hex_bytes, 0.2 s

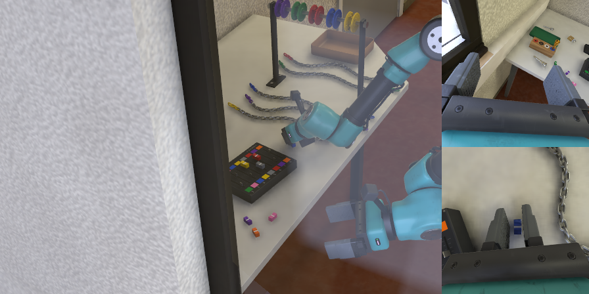R 106 1229 1736, -38 68 63, 85 0 52, 22. L 141 975 1041, -96 26 14, 14 0 99, 94. Camera 1261, -5 58 81, 100 8 0

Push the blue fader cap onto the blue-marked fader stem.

7CC805832800800800C55800801800800800800000
